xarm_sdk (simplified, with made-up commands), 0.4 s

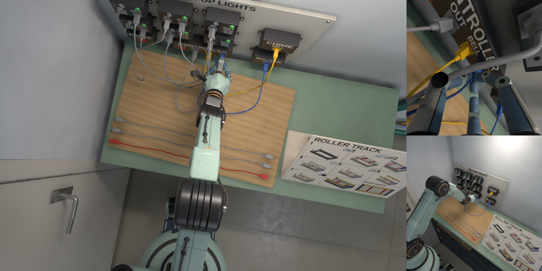R 695 -1 979, 87 -4 -49, 22 -86 47, 6, tips 0 -13 146, 7 4 145, -10 5 146. Base. Camera 347 27 2015, 8 -1 -100, 17 -98 2
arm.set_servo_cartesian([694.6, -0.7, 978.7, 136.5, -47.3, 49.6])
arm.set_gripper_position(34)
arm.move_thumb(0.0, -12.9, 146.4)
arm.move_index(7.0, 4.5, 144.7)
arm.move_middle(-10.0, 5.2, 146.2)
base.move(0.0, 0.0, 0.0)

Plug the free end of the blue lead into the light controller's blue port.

arm.set_servo_cartesian([694.7, -0.9, 979.0, 136.0, -47.7, 50.0])
arm.set_gripper_position(32)
arm.move_thumb(0.0, -13.7, 146.4)
arm.move_index(7.9, 5.4, 144.8)
arm.move_middle(-10.9, 6.3, 146.4)
base.move(-0.1, 0.0, 0.0)
